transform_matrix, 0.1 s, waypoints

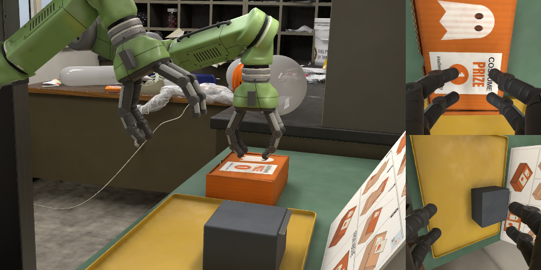R 415 -192 204, 47 -2 -88, 88 -3 47, 92, tips 19 -55 146, 18 54 147, -18 54 147, -18 -54 147. L 528 60 105, 3 0 -100, 100 -6 3, 38, tips 18 27 147, 18 -27 146, -18 -27 147, -18 27 147. Base. Camera 669 -995 369, -23 95 -22, 97 24 3
right matrix: 0.039 0.880 0.473 0.415 0.999 -0.033 -0.020 -0.192 -0.002 0.473 -0.881 0.204; gripper: 0.092; thumb: 0.019 -0.055 0.146; index: 0.018 0.054 0.147; middle: -0.018 0.054 0.147; ring: -0.018 -0.054 0.147
left matrix: 0.059 0.998 0.034 0.528 0.998 -0.059 0.002 0.060 0.004 0.034 -0.999 0.105; gripper: 0.038; thumb: 0.018 0.027 0.147; index: 0.018 -0.027 0.146; middle: -0.018 -0.027 0.147; ring: -0.018 0.027 0.147
base: 0.000 0.000 0.000

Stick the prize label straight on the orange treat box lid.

right matrix: 0.039 0.881 0.472 0.415 0.999 -0.034 -0.020 -0.194 -0.002 0.473 -0.881 0.204; thumb: 0.018 -0.054 0.146
left matrix: 0.059 0.998 0.035 0.527 0.998 -0.059 0.002 0.059 0.004 0.035 -0.999 0.084; thumb: 0.018 0.027 0.146; index: 0.018 -0.026 0.146; middle: -0.018 -0.028 0.146; ring: -0.018 0.026 0.147
base: 0.000 0.000 0.001
